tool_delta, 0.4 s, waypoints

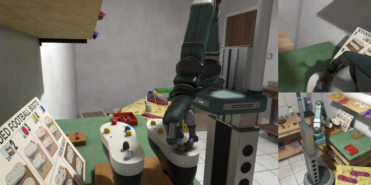R 115 229 450, 22 93 -28, -78 0 -62, 3, tips 20 33 107, 19 58 108, 7 44 66. Base. Camera 409, 0 19 98, 100 -1 0

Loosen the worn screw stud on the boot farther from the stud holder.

R498500502509469463497t500524484i505476482m500500497 B500500500
